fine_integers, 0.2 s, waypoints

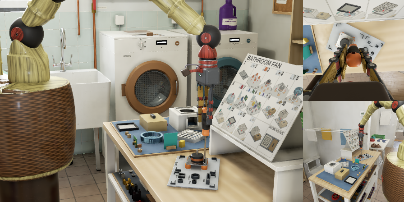R 414 -604 198, 0 -1 -100, -36 -93 1, 31. Base. Camera -640 -1631 616, 60 76 -24, 78 -62 0
41382,-60448,19808,30813,-5746,53,3064,0,0,0

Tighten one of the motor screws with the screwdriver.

41120,-60408,19596,28752,-12690,147,2132,2,-1,0
